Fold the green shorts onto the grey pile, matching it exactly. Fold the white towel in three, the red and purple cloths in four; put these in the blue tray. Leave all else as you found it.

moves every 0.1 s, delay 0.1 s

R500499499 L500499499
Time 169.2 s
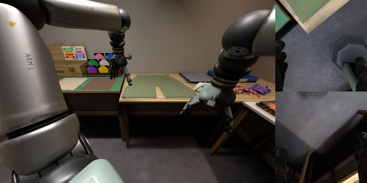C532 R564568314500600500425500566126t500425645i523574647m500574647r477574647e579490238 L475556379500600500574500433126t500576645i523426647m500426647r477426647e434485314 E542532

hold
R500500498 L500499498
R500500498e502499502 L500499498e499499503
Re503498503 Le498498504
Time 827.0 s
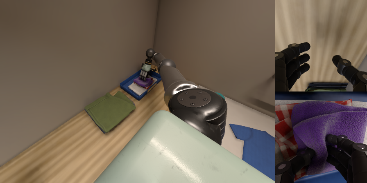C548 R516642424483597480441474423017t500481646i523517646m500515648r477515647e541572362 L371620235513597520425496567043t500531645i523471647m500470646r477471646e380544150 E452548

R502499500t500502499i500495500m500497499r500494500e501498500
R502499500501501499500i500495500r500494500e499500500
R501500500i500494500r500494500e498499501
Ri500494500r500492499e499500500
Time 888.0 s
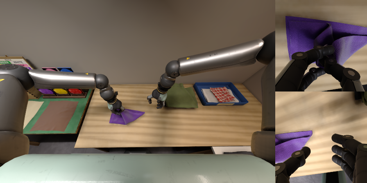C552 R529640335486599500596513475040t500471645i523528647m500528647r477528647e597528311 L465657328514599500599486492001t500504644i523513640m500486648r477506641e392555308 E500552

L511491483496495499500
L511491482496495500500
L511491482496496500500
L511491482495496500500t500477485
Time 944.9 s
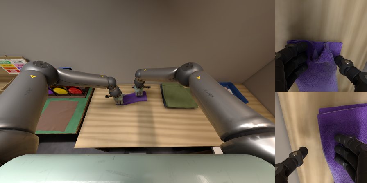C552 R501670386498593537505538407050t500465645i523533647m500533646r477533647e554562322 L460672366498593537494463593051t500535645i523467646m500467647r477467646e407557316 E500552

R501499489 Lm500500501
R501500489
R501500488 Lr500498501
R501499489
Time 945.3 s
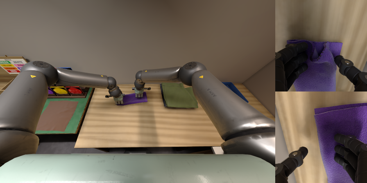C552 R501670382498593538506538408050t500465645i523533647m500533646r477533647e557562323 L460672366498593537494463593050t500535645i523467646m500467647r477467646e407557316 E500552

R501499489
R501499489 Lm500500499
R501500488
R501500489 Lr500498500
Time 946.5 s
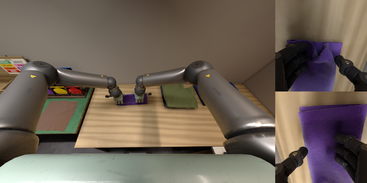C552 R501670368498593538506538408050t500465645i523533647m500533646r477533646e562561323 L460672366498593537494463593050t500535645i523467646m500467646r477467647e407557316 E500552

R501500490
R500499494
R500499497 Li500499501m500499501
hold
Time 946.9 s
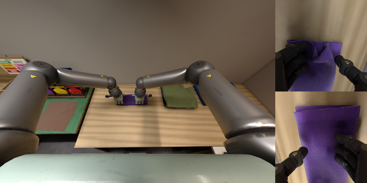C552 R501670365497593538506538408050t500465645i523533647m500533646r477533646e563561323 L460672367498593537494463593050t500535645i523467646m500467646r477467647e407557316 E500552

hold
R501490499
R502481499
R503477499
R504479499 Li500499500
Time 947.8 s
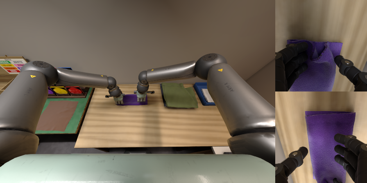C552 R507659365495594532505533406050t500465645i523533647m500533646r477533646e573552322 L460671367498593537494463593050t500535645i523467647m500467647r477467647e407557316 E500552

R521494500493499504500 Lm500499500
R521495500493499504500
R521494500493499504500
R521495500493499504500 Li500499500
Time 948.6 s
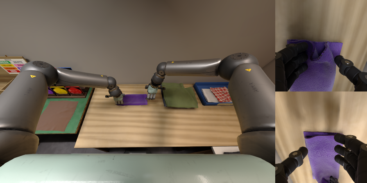C552 R525655366483598512505513401050t500465645i523533647m500533646r477533646e590550317 L459672366498593537494463593050t500535645i523467647m500467647r477467646e407557316 E500552

R512497500
hold
R500499498499500500500
Lm500499501
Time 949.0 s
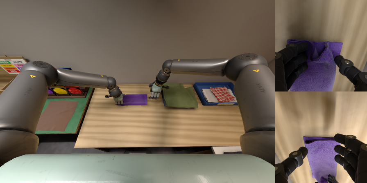C552 R529655366480598508505509401050t500465645i523533647m500533646r477533646e592550316 L459672366498593537494463593050t500535645i523467647m500467646r477467646e407557316 E500552

hold
hold
hold
R494502505499500497500t500504500i500496500m500497500r500497500
R488505510497500495500t500505500i500495500m500495500r500495500 L500499499i500498500
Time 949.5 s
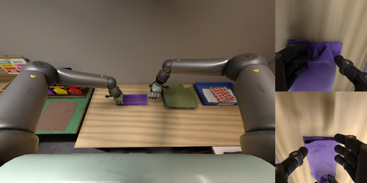C552 R529655366481598507505508400050t500465645i523533647m500533646r477533646e590550317 L459672366498593537494463593050t500535645i523467647m500467646r477467646e407557316 E500552

R485507511496501495500
R486507511496501494500t500506499 L500499500
R486506511496501494500t500501500m500499500r500499500 L500498499
R486505511496501495500m500499500r500499500 Li500499500
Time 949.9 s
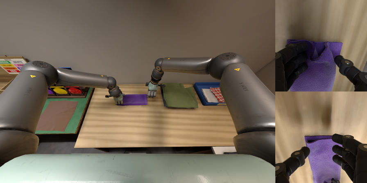C552 R523658371489599501504501400040t500471645i523528647m500529647r477529647e573552322 L460671366498593537494463593051t500535645i523467646m500467647r477467646e407557316 E500552

R487506511496501495500t500499500 L500498499
R487506511496500494500
R486506511496500494500 L500498499
R486505510497501495500 L500498499i500501500m500501500r500501500
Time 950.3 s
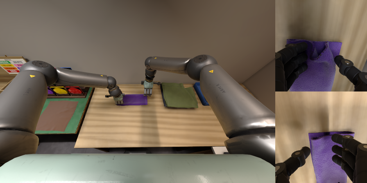C552 R517661376497600494503494400040t500470645i523528647m500528647r477528647e551557323 L460671366498593537494463593051t500535645i523466646m500466647r477467647e407557316 E500552

R491506506 L500499500497501500500
R497509501 L500500501493501500500
R502511499 L500500502492501500500
R502512498 L500500501492500499500
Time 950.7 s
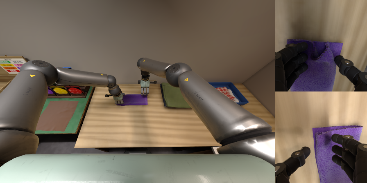C552 R514665379500600491502491400040t500470645i523528647m500528647r477528647e540564320 L460671367498595531495469595050t500535645i523467646m500467647r477467647e409556317 E500552

R501511498 L499501501492500499500
R499511496 L499501501492501500500
R500511497 L499501501492501500500
R501511498 L500500501493500500500
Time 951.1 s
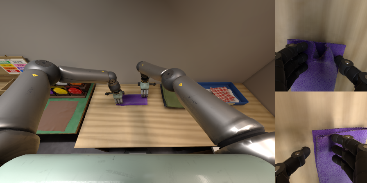C552 R514671379500600491502491400040t500470645i523528647m500528647r477528647e536569318 L459672367499598519496481598050t500535645i523467646m500467647r477467647e412557318 E500552

L500500500496500500500
hold
hold
R502499496 L501499499500500500500
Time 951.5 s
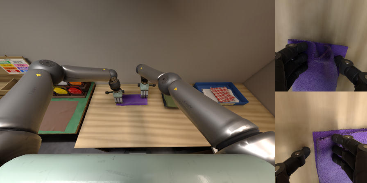C552 R513673379500600492502492400040t500470645i523528647m500528647r477528647e534571317 L459672367500599514496486599050t500535645i523467646m500467647r477467647e413557318 E500552

hold
hold
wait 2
Rt500503500i500496500m500497500r500497500 Lt500496500i500503500m500504500r500503500
Rt500505500i500495500m500495500r500495500 Lt500495500i500505500m500505500r500505500
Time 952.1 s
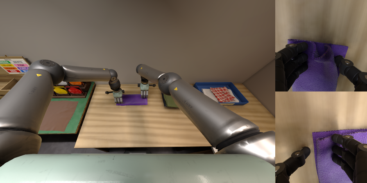C552 R514673379500600492502492400040t500470645i523527647m500528647r477528647e534571317 L459672367500599514496486599049t500535645i523467646m500468647r477468647e413557318 E500552

Ri500495500 Lt500495500m500505500
Rt500505500i500495500m500495500r500495500 Lt500495500i500505500m500505500r500505500
R501498497t500504500i500495500m500495500r500495500 Lt500495500i500505500m500505500r500505500
Rt500504500i500495500m500495500r500495500 Lt500495500i500505500m500505500r500505500
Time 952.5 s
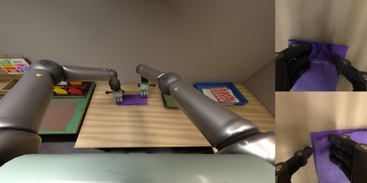C552 R514673379500600492502492400028t500476645i523521647m500522647r477522647e534571317 L459672368500599514496486599038t500529645i523473646m500474647r477474647e413557318 E500552

Rt500504500i500495500m500495500r500495500 Lt500495500i500505500m500505500r500505500
Rt500504500i500495500m500495500r500495500 Lt500495500i500505500m500505500r500505500
Rt500504500i500495500m500495500r500495500 Lt500495500i500505500m500505500r500505500
Rt500504500i500495500m500495500r500495500 Lt500495500i500505500m500505500r500505500
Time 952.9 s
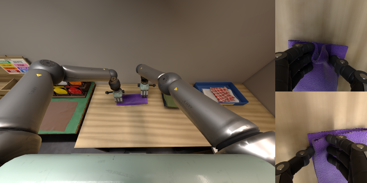C552 R513673379500600492502492400019t500480645i523516647m500517647r477516647e534571317 L459672368500599514496486599027t500524645i523479647m500480647r477479647e413557318 E500552

Rt500504500i500495500m500495500r500495500 Lt500495500i500505500m500505500r500505500
Rt500504500i500495500m500495500r500495500 Lt500495500i500505500m500505500r500505500
Rt500504500i500495500m500494500r500495500 Lt500495500i500505500m500505500r500505500
Rt500505500i500494500m500494500r500495500 Lt500495500i500505500m500505500r500505500
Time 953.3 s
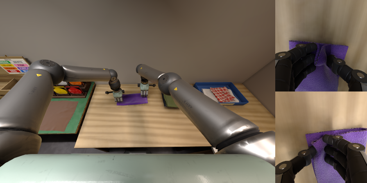C552 R513673379500600492502492400012t500483645i523510647m500513647r477511647e534571317 L459672368500599514496486599016t500518645i523484647m500485647r477485647e413557318 E500552

Rt500505500i500494500m500493499r500494500 Lt500495500i500505500m500506500r500505500
Rt500506500i500494500m500492499r500494500 Lt500495500i500505500m500506500r500505500
Rt500502499i500494499m500493498r500493499 Lt500495500i500505500m500506500r500505500
Ri500494499m500496498r500493499 Lt500495500i500505500m500506500r500505500
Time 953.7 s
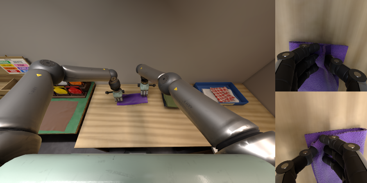C552 R513673379500600492502492400010t500484646i523504647m500511649r477507648e534571317 L459672368500599514496486599006t500514645i523490647m500491647r477490647e413557318 E500552

Rt500509497i500497499m500492497r500495498 Lt500494500i500505500m500507500r500505500
Rt500520492i500493497m500487495r500492496 Lt500493499i500506500m500508499r500505500
Rt500528486i500489494m500482492r500488493 Lt500497499i500506500m500504499r500505500
Rt500529484i500488493m500480491r500487493 Li500506499m500503498r500506500
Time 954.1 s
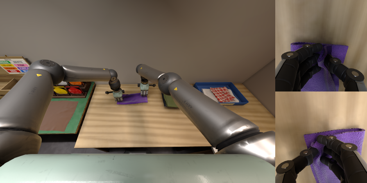C552 R513673379500600492502492400006t500488645i523499645m500511648r477503646e534571317 L459672368500599514496486599004t500514647i523494648m500492649r477496647e413557318 E500552

Lt500489496i500504498m500509497r500503499
Rt500524486i500495497 Lt500479490i500508495m500514494r500507496
Lt500470484i500512493m500519491r500511493
Lt500469482i500513493m500521490r500511493
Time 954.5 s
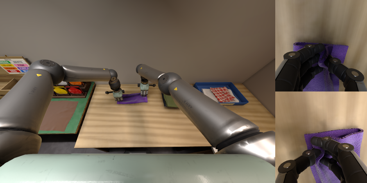C552 R513673379500600492502492400003t500491643i523491640m500512649r477502646e534571317 L459672368500599514496486599003t500512646i523498646m500492649r477501645e413557318 E500552

Ri500499500
hold
hold
Lr500507496
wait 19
R504497492 L500494497
R503492489501500500500 L500490496499500500500
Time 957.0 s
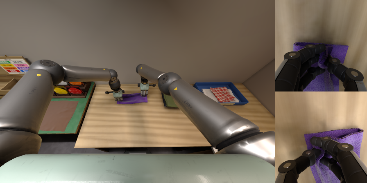C552 R514673378500600492502491400003t500491643i523491641m500512649r477502646e536570318 L459672367500599514496486599003t500512646i523499645m500491649r477503644e413557318 E500552

R504487489502499500500r500488494 L500488496
R503486490502499500500e526489506 L500488495499500500500
R502487490502500500500 L500488495499500500500
R501487490502500500500 L499488495499500500500
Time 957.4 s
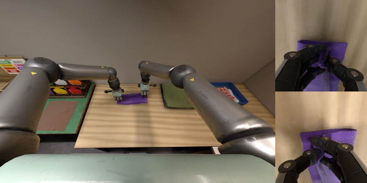C552 R514668375501600495503495400003t500492643i523491641m500512649r477502646e549564322 L459667366500599512496488599003t500512646i523499645m500491649r477503644e410554318 E500552

R501487490502499500500 L499488496499500500500
R501488490 L500488495498500500500
R502488491501500500500 L500489495
R502488491502500500500 L500489496
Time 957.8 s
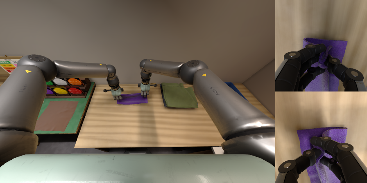C552 R514663372501600498504497400003t500492643i523491641m500512649r477502646e558559323 L458662364500599510496490599003t500512646i523499645m500491649r477502644e409551317 E500552

R501488491502499501500 L500488496499499501500
R501489491 L500489495
R502493494501500500500 L500493496499500500500
R501497497 L499497498
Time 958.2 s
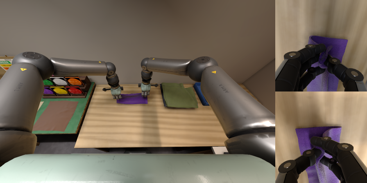C552 R514659369500600500505500400003t500492643i523491641m500512649r477502646e563556323 L458658363500600509496491600003t500512646i523499645m500491649r477502644e408549317 E500552

hold
hold
R501499499
R501498498
R501496492502500500500 L500497495501500500500
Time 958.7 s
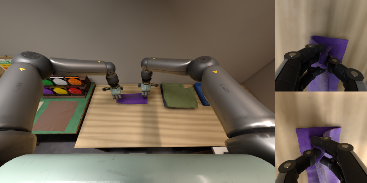C552 R514659369500600500505500400002t500492643i523491641m500512649r477502646e563556323 L458658363500600509496491600003t500512646i523499645m500491649r477502644e408549317 E500552

R501494486503501500500 L500495490
R501493483504501501500 L501494488502500500500
R501493483504501501500i500499499m500479490r500488494 L501494488
R501493483503501500500t500520488 L501495489501501500500
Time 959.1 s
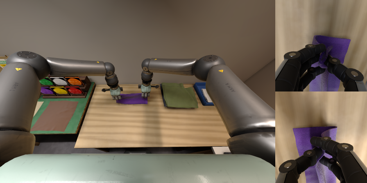C552 R514656364500600505504505400001t500494643i523491641m500512649r477502645e571554322 L458657359500599511496489599003t500512646i523499645m500491649r477502644e405547316 E500552

R501493484503500500500 L500495489501501500500e499494499
R501494484503500500500 L500495489502500500500e499495499
R501493484504501500500 L500495488
R501493483504501500500 L500495488501500500500
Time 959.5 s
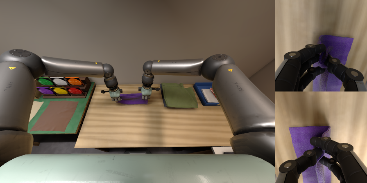C552 R515653357500600510503510401001t500493643i523490640m500512649r477501645e576553321 L458654355500599513497487599003t500512646i523499645m500491649r477502644e403545314 E500552

R501493484503501500500 L500494489502500501500
R501499483502501500500 L501499487502501501500
R500502482502501500500 L501502486
R500504481502501500500 L500504485501500500500
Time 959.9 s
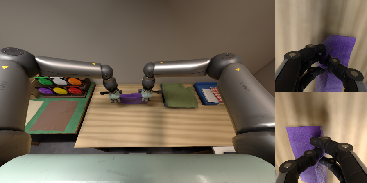C552 R515651351500599515502515401000t500493643i523490640m500512649r477501645e579552321 L459653350499599515498485599003t500512646i523499645m500491649r477502644e401544314 E500552

R501505482502501501500 L500504485502500500500
R501505482502502501500 L500504485502500500500
R500504482502502500500 L500504485502501500500
R500504481502501500500 L500504485502501500500
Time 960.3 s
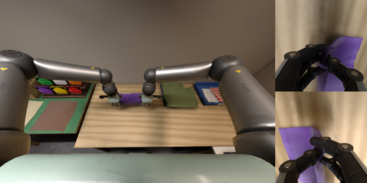C552 R515654343499598518499518402000t500493643i523490640m500512649r477501645e581554320 L458655344500598517498483598003t500512646i523499645m500491649r477503644e399546313 E500552

R500505481502501500500 L500504485502500500500
R501505482502502500500 L500504485502500500500
R501504483 L500504485502500500500
R500506484502501500500 L500506486503500500500
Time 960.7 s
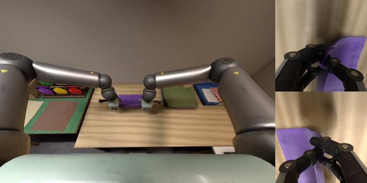C552 R515656336500598520497520402000t500493643i523490640m500512649r477501645e581557320 L459657338500598520499480598003t500512646i523499645m500491649r477503644e397548312 E500552

R500509485503501500500 L500508487504500500500
R500510486504501501500 L500509488504500500500
R500509487504501501500e497507499 L501508488504500500500
R501510486504501500500e495507500 L501508488504500500500
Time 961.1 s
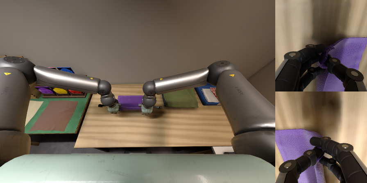C552 R514660330499597525496525403000t500493643i523490640m500512649r477501645e580560320 L459661333500597525499475597003t500512646i523499645m500491649r477503644e397551312 E500552

R501510486504501500500e494508500 L501508487503500500500
R500510486504501500500 L500509487503500500500
R500509487504501500500 L500508488504500500500
R500509487504501501500 L500508488504500500500
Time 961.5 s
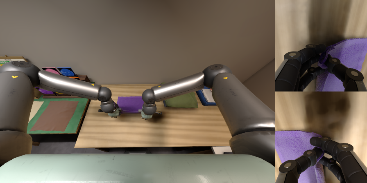C552 R514665325500595530495530405000t500493643i523490640m500512649r477501645e577565320 L459666328500595530499470595003t500512646i523499645m500491648r477503644e397555312 E500552

R501509487504501501500 L500508488504500500500
R501506491 L501504493
L501501497
hold
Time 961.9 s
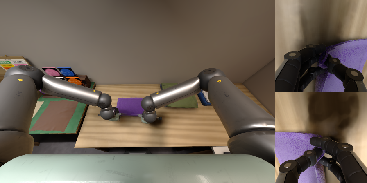C552 R514668321499594534493534406000t500493643i523490640m500512649r477501645e576568320 L459668325500594534499466594003t500512646i523499645m500491648r477503643e398558312 E500552

hold
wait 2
B495500500
B484500500
B470500501
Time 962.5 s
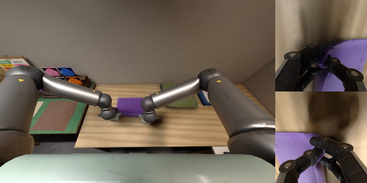C552 R514669320499594534493534406000t500493643i523490640m500512649r477501645e576568317 L459669324500594534499466594003t500512646i523499645m500491648r477503643e397558309 E500552

B457499501
B447499501
L500498497 B441499501
B439500501
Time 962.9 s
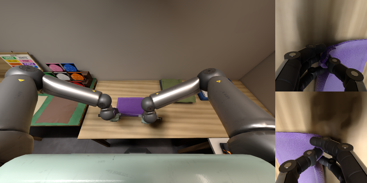C552 R514668320499594534493534406000t500493643i523490640m500512649r477501645e576568316 L459668324500594534499466594003t500512646i523499645m500491648r477503643e397558308 E500552

B441500501
B446500501
B456499501
B468499501
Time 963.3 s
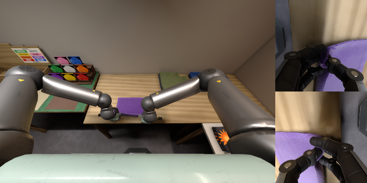C552 R514668322499594534493534406000t500493643i523490640m500512649r477501645e576568319 L459668326500594534499466594003t500512646i523499645m500491648r477503643e398558311 E500552

B481500501
hold
hold
R500500501
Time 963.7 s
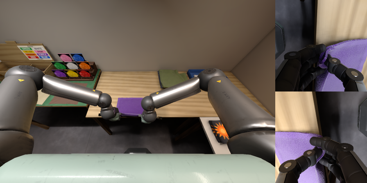C552 R514668322499594534493534406000t500493643i523490640m500512649r477501645e576568321 L459669326500594534499466594003t500512646i523499645m500491648r477503643e397558313 E500552

hold
hold
hold
hold
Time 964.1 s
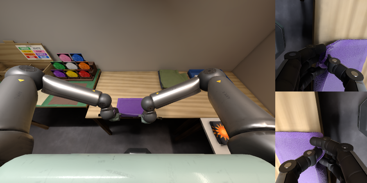C552 R514668321499594534493534406000t500493643i523490640m500512649r477501645e576568320 L459669325500594534499466594003t500512646i523499645m500491648r477503643e397558312 E500552

hold
hold
hold
hold
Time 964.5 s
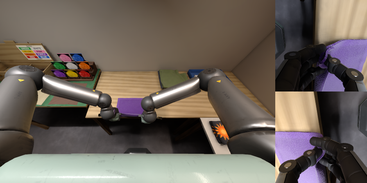C552 R514668321499594534493534406000t500493643i523490640m500512649r477501645e576568320 L459669325500594534499466594003t500512646i523499645m500491648r477503643e397558311 E500552

R500501497 L501501496
R500503496 L501504495
R500504496 L501505494500501500500
R500505496 L501505494
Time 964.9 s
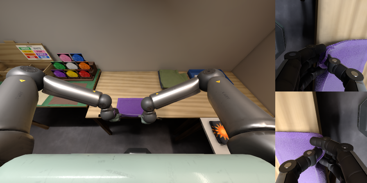C552 R514669320499594534493534406000t500493643i523490640m500512649r477501645e576569320 L459670324500594534499466594003t500512646i523499645m500491648r477503643e398560312 E500552

R500505496 L501505493
R501504496 L502504494
L501502496
hold
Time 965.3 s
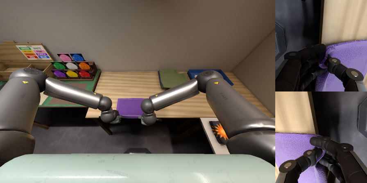C552 R514672319499594534493534406000t500493643i523490640m500512649r477501645e575570319 L459672321500594534500466594003t500512646i523499645m500491648r477503643e398562312 E500552

R500499499
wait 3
L501499499t500474485i500507496m500518492r500503498
Lt500492493i500492500m500502496r500489501
Lt500513498i500476502m500487498r500476503
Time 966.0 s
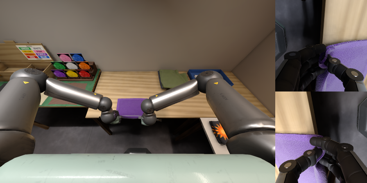C552 R514672319499594534493534406000t500493643i523490640m500512649r477501645e575570319 L459672321500594534500466594003t500511646i523498645m500490648r477501644e398562312 E500552

Lt500521499i500472502m500480498r500471503
Lt500524500i500475501m500480499r500475502
Lt500515501i500487500m500487500
Lt500506500i500495500r500493500
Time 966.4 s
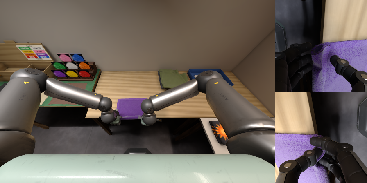C552 R514672319499594534493534406000t500493643i523490640m500512649r477500645e575570319 L459672321500594534500466594043t500531645i523470646m500471646r477472647e398562312 E500552

Lr500498500
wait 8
L500499495
L500499490e496507497
L500500488e495511495
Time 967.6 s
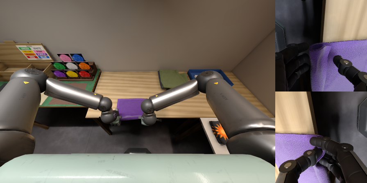C552 R514672319499594534493534406000t500493643i523490640m500512649r477500645e575570319 L459672320500594534500466594045t500532645i523469647m500469646r477470647e397563311 E500552

L500500488e496511495
L500500488
L500500488
L500500488
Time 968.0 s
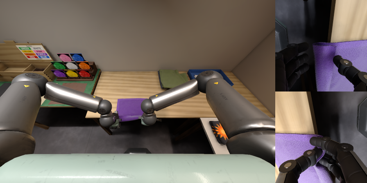C552 R514671319499594534493534406000t500493643i523490640m500512649r477500645e575570319 L459672315500594534500466594045t500532645i523469647m500469646r477470647e396566310 E500552

L500500488501501500500
L500500488
L500499489
L501499493
